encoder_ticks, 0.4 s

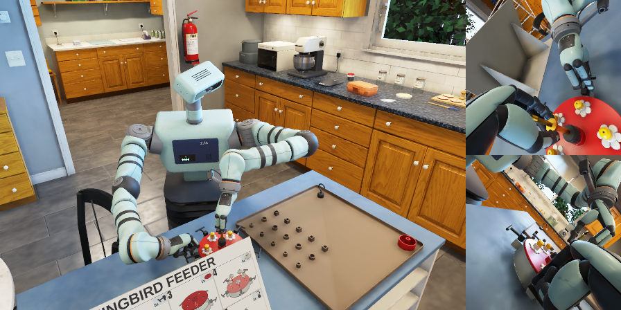R joints 90 22 -45 29 -99 120 46, 593 -16 41, -21 37 -91, -44 79 42, 0, tips 18 37 68, 15 39 104, 5 37 63. L joints 105 59 -75 107 93 -81 82, 574 82 114, 0 1 -100, -95 31 0, 9, tips 13 -26 104, 20 -50 106, 5 -43 104. Torso joints 158. Base. Camera 1341 47 752, -89 8 -45, 9 100 -1
3068,2293,1540,2377,921,3418,2575,0,18,37,68,15,39,104,5,37,63,3241,2716,1197,3264,3110,1122,2986,9,13,-26,104,20,-50,106,5,-43,104,158,0,0,2048

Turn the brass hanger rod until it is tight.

3068,2293,1539,2376,921,3418,2573,0,18,37,67,14,41,105,5,37,63,3122,2711,1340,3130,3378,1224,2223,0,13,-37,101,18,-40,102,5,-41,104,158,0,0,2048
